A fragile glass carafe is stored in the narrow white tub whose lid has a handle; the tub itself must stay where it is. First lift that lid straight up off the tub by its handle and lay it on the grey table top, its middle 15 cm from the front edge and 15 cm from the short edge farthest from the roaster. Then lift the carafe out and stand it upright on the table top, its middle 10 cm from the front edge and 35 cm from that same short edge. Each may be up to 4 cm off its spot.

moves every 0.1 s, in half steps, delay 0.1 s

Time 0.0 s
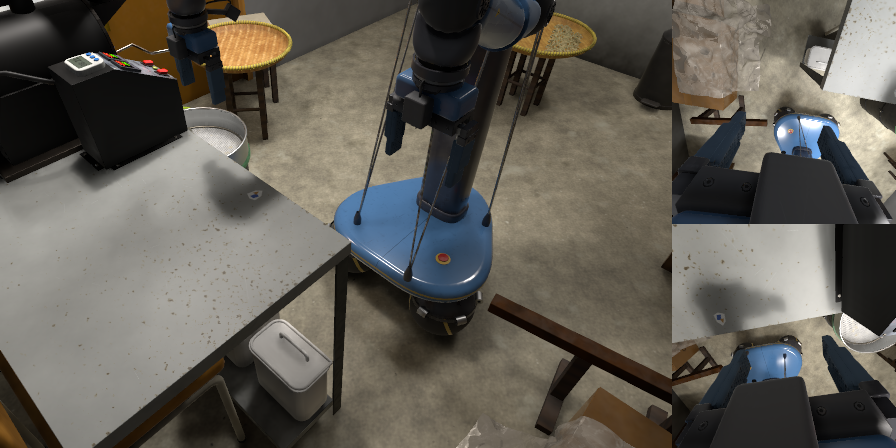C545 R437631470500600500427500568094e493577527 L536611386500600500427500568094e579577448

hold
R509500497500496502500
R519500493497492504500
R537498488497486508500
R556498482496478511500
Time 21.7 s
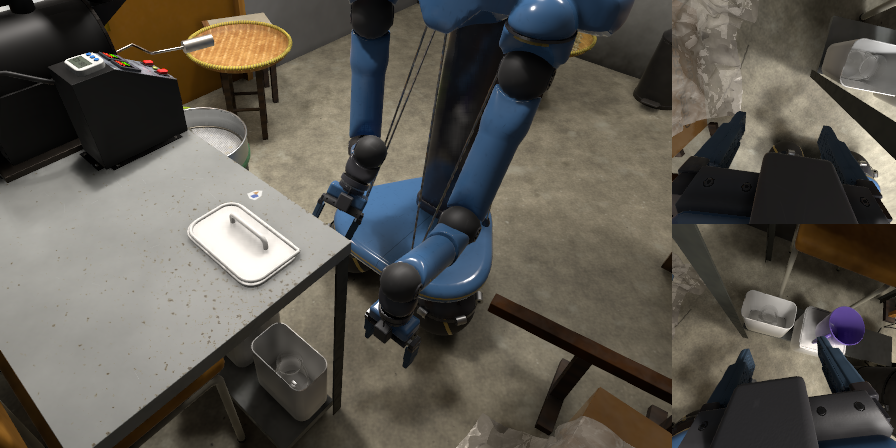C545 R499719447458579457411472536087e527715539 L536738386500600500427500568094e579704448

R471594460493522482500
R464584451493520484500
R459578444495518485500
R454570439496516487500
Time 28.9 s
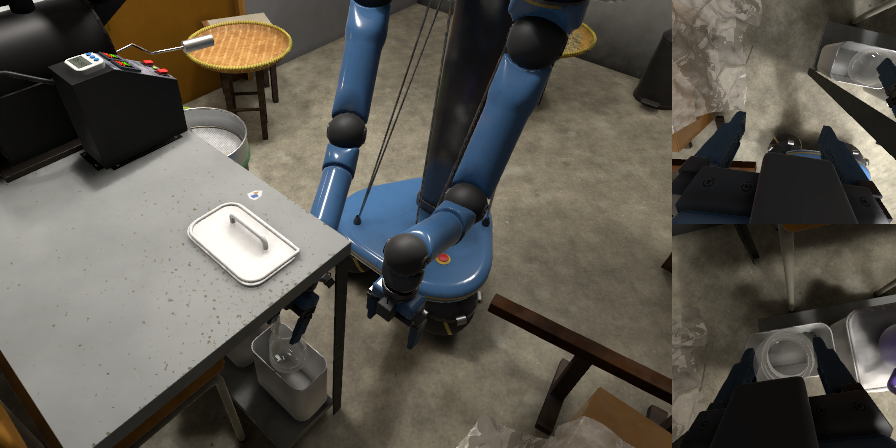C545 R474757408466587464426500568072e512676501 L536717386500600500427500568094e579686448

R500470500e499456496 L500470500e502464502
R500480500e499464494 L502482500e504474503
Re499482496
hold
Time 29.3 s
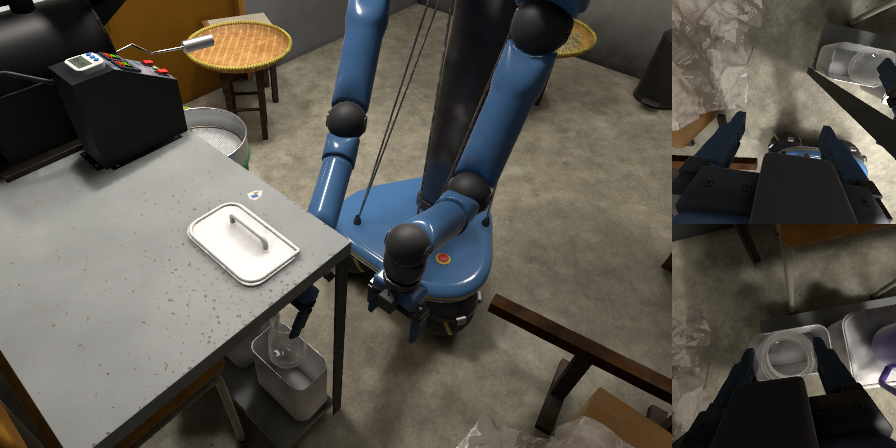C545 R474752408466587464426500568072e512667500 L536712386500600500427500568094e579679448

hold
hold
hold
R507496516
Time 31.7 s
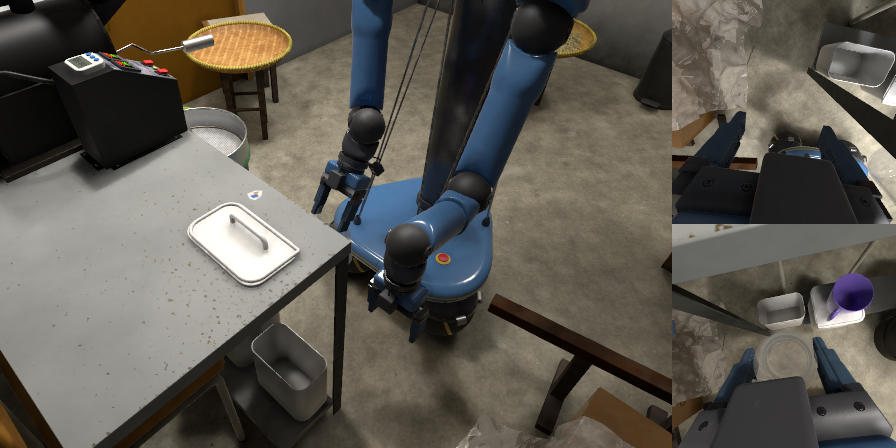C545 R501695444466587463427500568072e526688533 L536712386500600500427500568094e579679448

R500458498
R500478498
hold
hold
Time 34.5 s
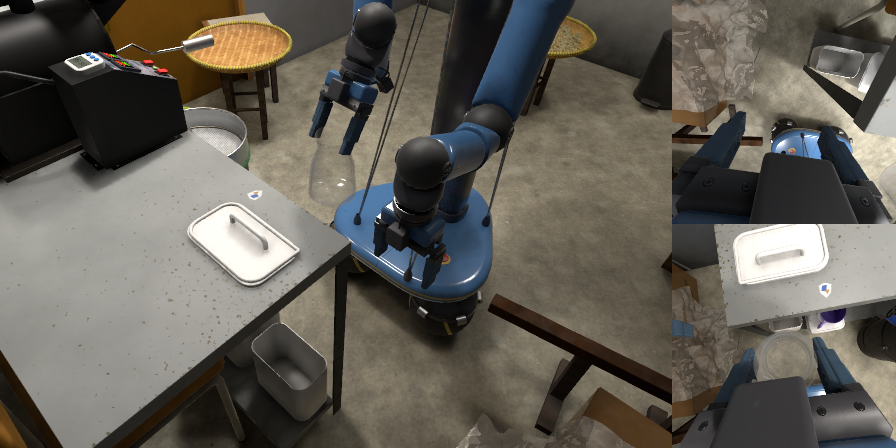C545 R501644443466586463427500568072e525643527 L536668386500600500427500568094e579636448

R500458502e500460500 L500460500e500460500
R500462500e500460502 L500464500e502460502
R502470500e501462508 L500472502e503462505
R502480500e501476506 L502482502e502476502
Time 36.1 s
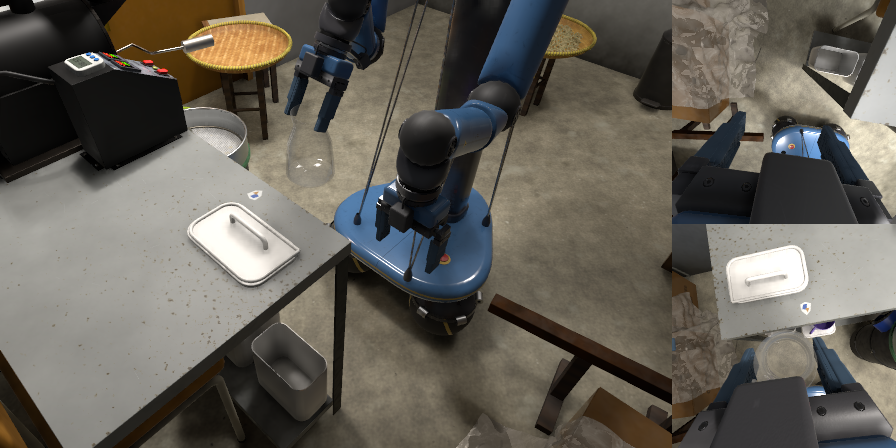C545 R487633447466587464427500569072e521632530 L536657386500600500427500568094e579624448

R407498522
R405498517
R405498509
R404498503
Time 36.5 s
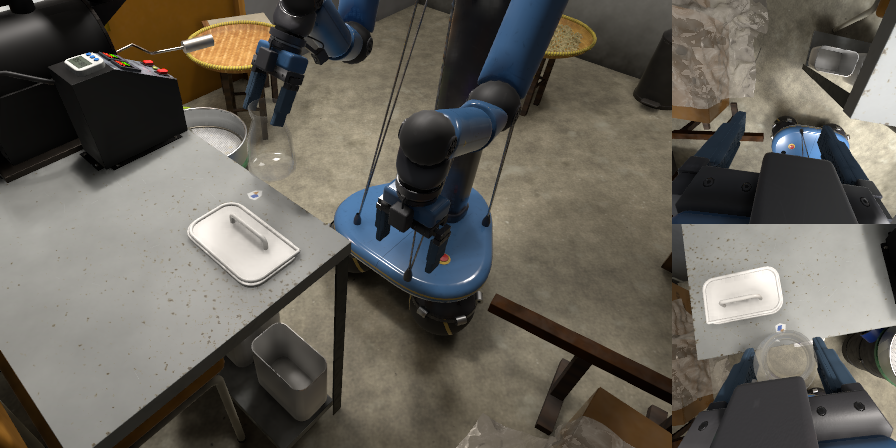C545 R469634451466587464427500569072e514632531 L536657386500600500427500568094e579624448

R403500495
R404500489
R406500483
R412500482
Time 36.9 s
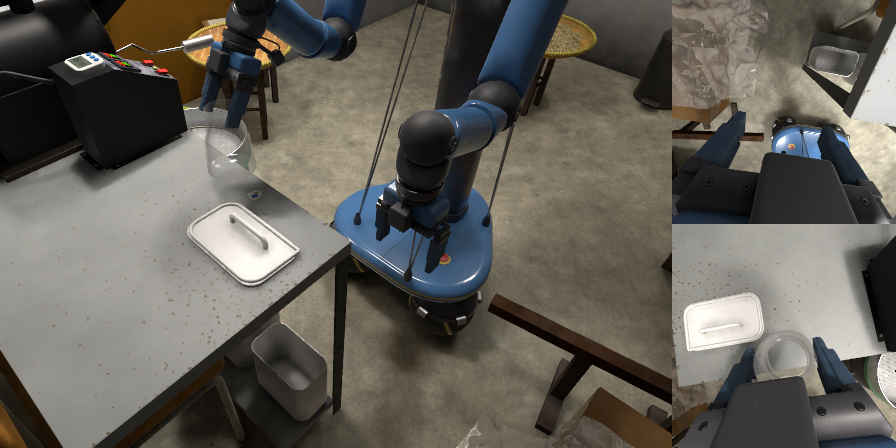C545 R445634450466587464427500569072e504628527 L536657386500600500427500568094e579624448

R430506485
R449514489
R474518495
R494520499
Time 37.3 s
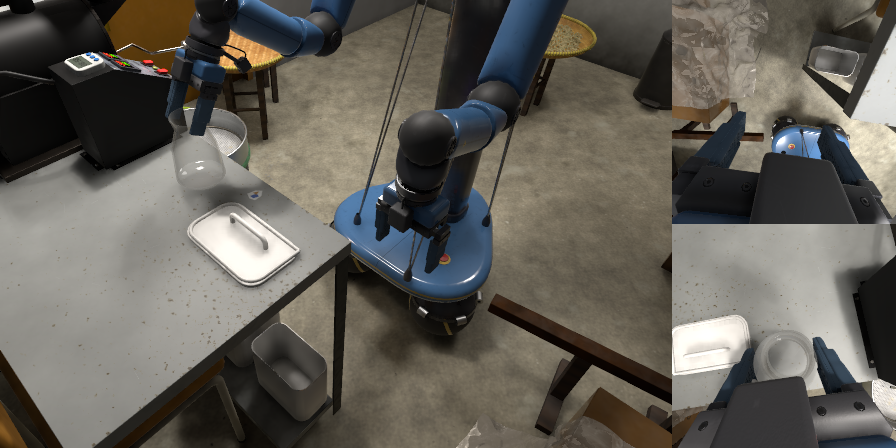C545 R430637447466587464428500569072e496623523 L536657386500600500427500568094e579624448

R502518500
R504512501
R502504500
hold
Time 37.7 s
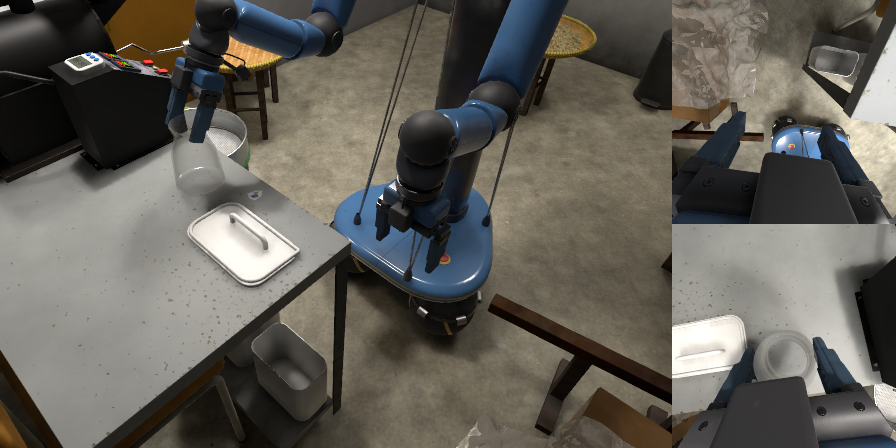C545 R430641447465587464427500569072e496624524 L536657386500600500427500568094e579624448

R502500500
hold
R502500500500500500522
hold
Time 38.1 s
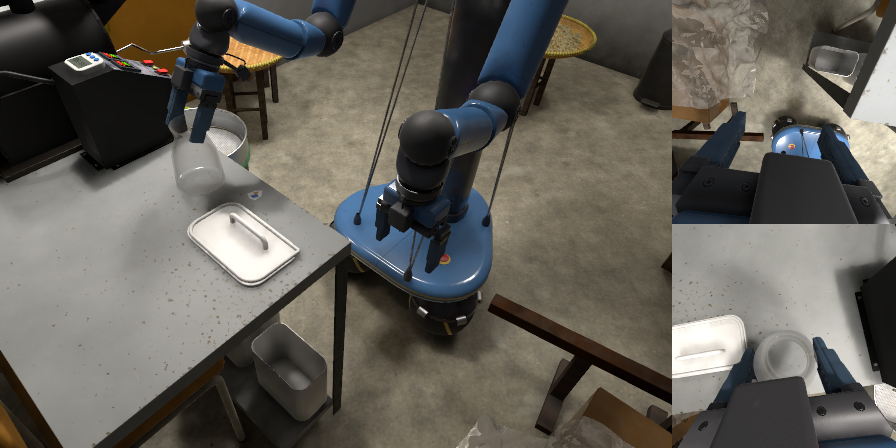C545 R430641447465586464427500569072e496624524 L536657386500600500427500568094e579624448

hold
hold
R500500500
hold
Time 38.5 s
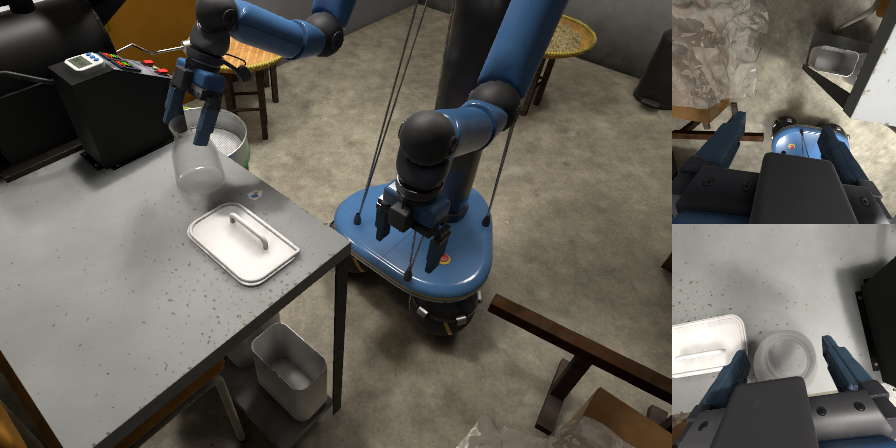C545 R430641447465587464427500569094e497624524 L536657386500600500427500568094e579624448

R500498500
R503486505
R508474510
R516462515
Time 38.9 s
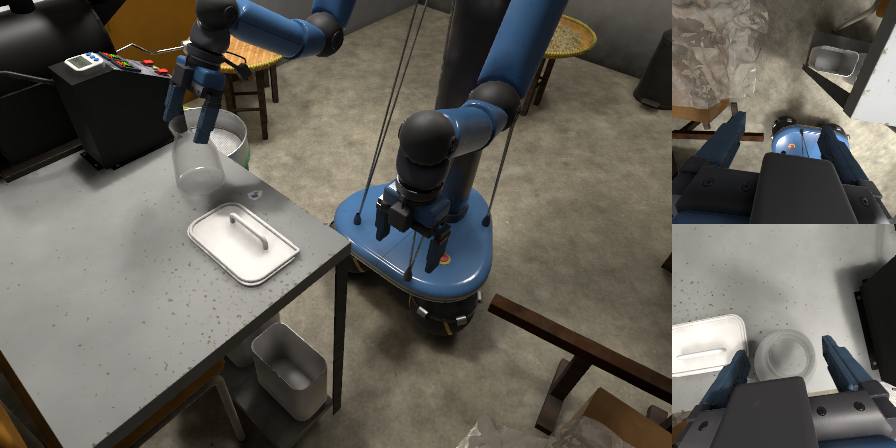C545 R431639447465586464427500569094e497624524 L536657386500600500427500568094e579624448

R522452522498500500500
R532448534496500501500
R539450544495500503500
R543460544495500505500
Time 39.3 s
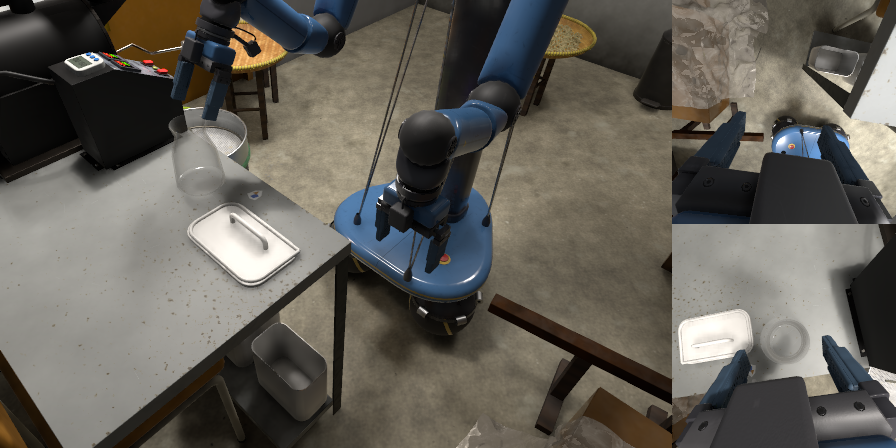C545 R436629453464585462427501569094e498625525 L536657386500600500427500568094e579624448

R540468540
R529478530498500502500
R517486519498500502500
R508492510
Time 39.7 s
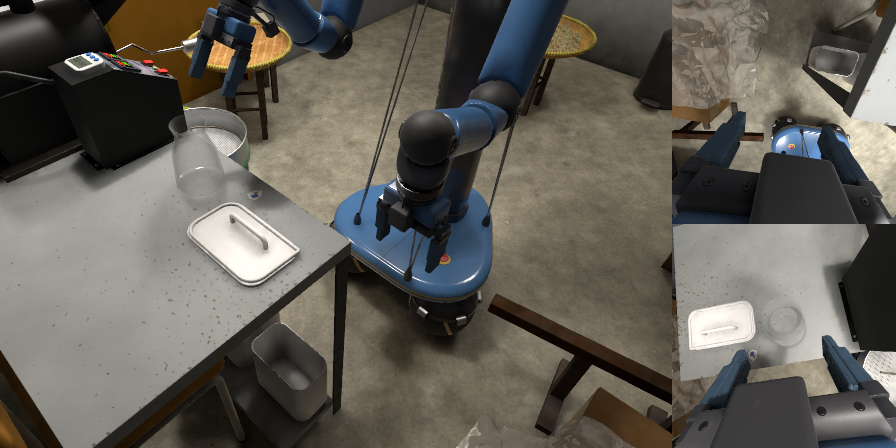C545 R443623461462583460427501569094e502628530 L536657386500600500427500568094e579624448

hold
hold
hold
hold
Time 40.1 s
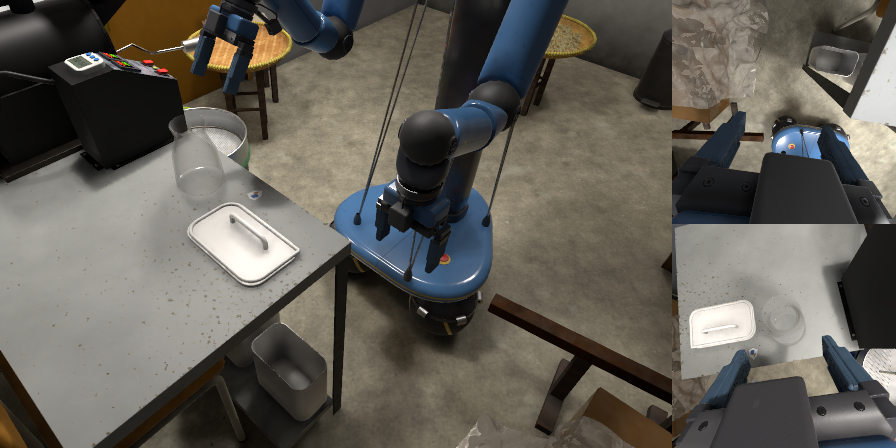C545 R445622462462583459427501569094e503629530 L536657386500600500427500568094e579624448

hold
hold
hold
hold
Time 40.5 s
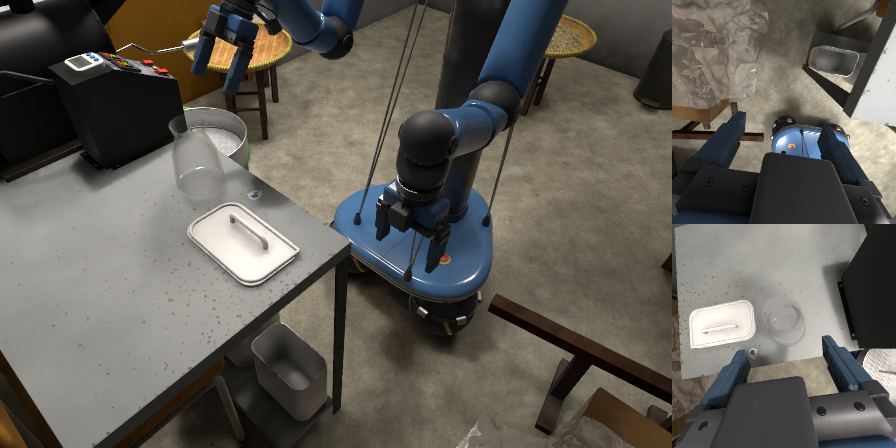C545 R444622462462583459427501569094e502629530 L536657386500600500427500568094e579624448

hold
hold
hold
hold
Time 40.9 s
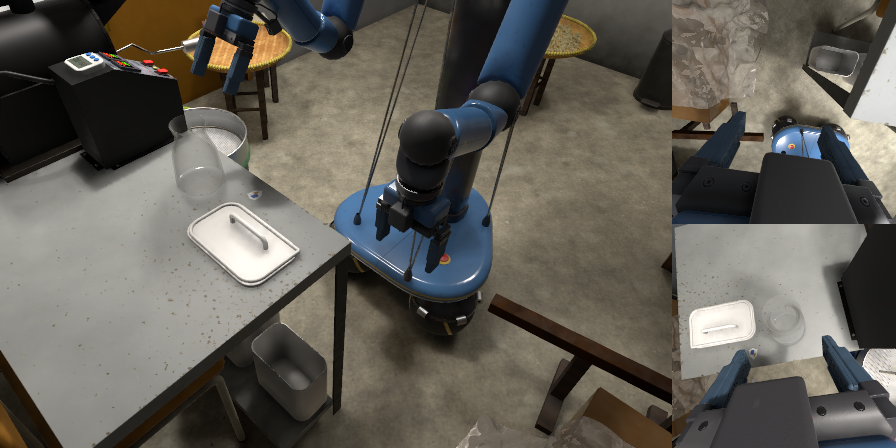C545 R444622462462583459427501569094e502629530 L536657386500600500427500568094e579624448

hold
hold
hold
hold
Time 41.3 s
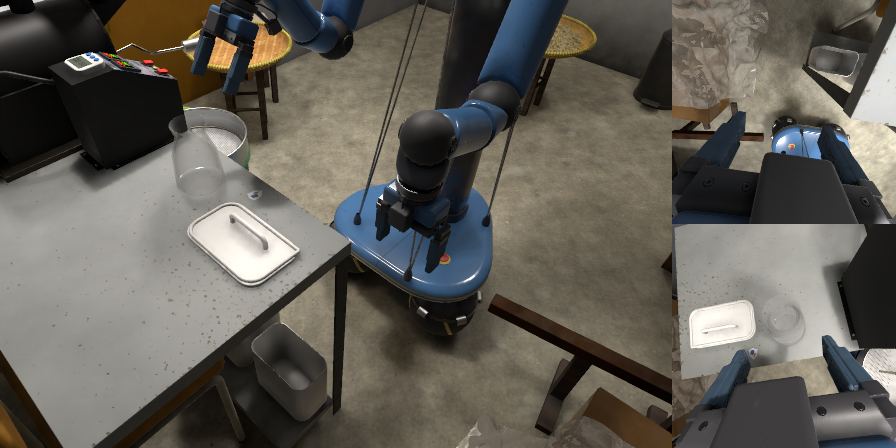C545 R444622462462583459427501569094e502629530 L536657386500600500427500568094e579624448

done
